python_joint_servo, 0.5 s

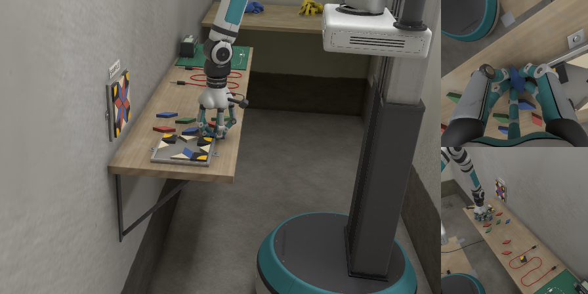R joints -33 54 108 1 18 23, 458 258 17, 0 0 -100, 99 17 0, 31, tips 0 -22 146, 24 -7 147, 16 22 147, -14 17 146, -14 -4 146. Torso joints 797. Base. Camera 238 1623 645, 13 -89 -44, -99 -16 4
arm.servo_j([-0.572, 0.939, 1.884, 0.010, 0.315, 0.396])
arm.gripper.move(0.031)
arm.move_thumb(0.000, -0.022, 0.146)
arm.move_index(0.024, -0.007, 0.147)
arm.move_middle(0.016, 0.022, 0.147)
arm.move_ring(-0.014, 0.017, 0.146)
arm.move_little(-0.014, -0.004, 0.146)
torso.move(0.797)
base.move(0.000, 0.000, 0.000)

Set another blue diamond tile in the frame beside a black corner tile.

arm.servo_j([-0.584, 0.894, 1.862, 0.015, 0.414, 0.345])
arm.gripper.move(0.016)
arm.move_thumb(0.000, -0.019, 0.145)
arm.move_index(0.017, -0.006, 0.144)
arm.move_middle(0.011, 0.016, 0.144)
arm.move_ring(-0.010, 0.015, 0.144)
arm.move_little(-0.009, -0.003, 0.144)
